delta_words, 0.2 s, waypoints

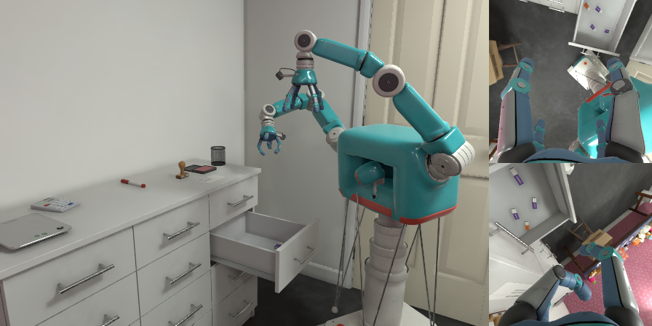R 112 322 1587, 3 75 -67, -22 -65 -73, 62, tips 0 24 85, 27 0 123, 0 99 106, -27 0 123. L 200 98 1236, 0 100 0, -40 0 92, 126, tips 0 73 123, 73 0 123, 0 -73 123, -73 0 123. Camera 782, 0 23 97, 100 0 0

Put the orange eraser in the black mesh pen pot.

R left 10 down 39 near 20 tipnear 6 cw 6 tipright 2 close 1t500500500i500500500m500500500r500500500 L right 0
